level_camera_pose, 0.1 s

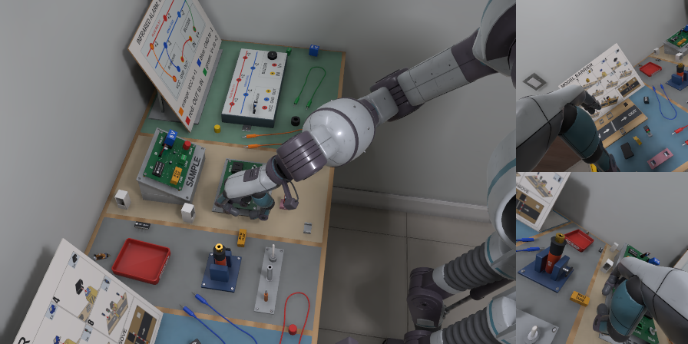R -35 1055 739, -3 100 0, -97 -2 22, 10, tips 24 37 133, 26 79 135, 9 55 92. L -21 834 208, 0 100 0, 97 0 -23, 119, tips 21 13 152, 30 -130 154, 6 -130 154. Base. Camera 1091, 0 77 64, 100 0 0
R491764435497600500403498522010t500500500i500500500m500500500 L495708302500600500597500477119t500500500i500500500m500500500 B500500500

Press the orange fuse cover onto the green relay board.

R491763429497600500402497522012t500499500i500501500
